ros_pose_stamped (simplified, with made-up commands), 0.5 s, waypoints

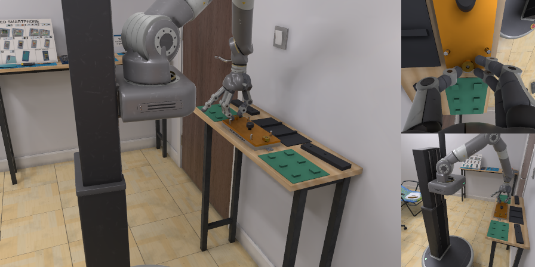R 477 356 900, -3 0 -100, -100 -2 3, 25, tips 0 -25 176, 30 23 178, 0 23 178, -30 124 157. Base. Camera -132 -935 1427, 31 86 -40, 95 -32 3
pose: {position: {x: 0.4768, y: 0.3561, z: 0.9000}, orientation: {x: 0.713, y: -0.701, z: -0.011, w: 0.013}}
gripper: {position: 0.0254}
thumb: {thumb_x: 0.0000, thumb_y: -0.0255, thumb_z: 0.1758}
index: {index_x: 0.0303, index_y: 0.0232, index_z: 0.1784}
middle: {middle_x: 0.0000, middle_y: 0.0232, middle_z: 0.1781}
ring: {ring_x: -0.0303, ring_y: 0.1243, ring_z: 0.1571}
base: {forward: 0.0000, left: 0.0000, turn_left: 0.000}

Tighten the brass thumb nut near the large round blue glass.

pose: {position: {x: 0.4772, y: 0.3561, z: 0.8972}, orientation: {x: 0.711, y: -0.703, z: -0.012, w: 0.013}}
gripper: {position: 0.0171}
thumb: {thumb_x: 0.0000, thumb_y: -0.0212, thumb_z: 0.1755}
index: {index_x: 0.0303, index_y: 0.0172, index_z: 0.1784}
middle: {middle_x: 0.0000, middle_y: 0.0182, middle_z: 0.1781}
ring: {ring_x: -0.0303, ring_y: 0.1239, ring_z: 0.1575}
